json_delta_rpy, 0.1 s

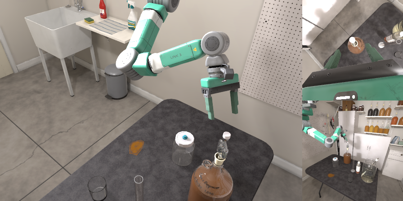R 298 473 503, 26 43 -86, 85 -53 -1, 77. Camera 890 644 1011, -61 -48 -63, -63 78 1

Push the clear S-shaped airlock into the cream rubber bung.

{"done": true}
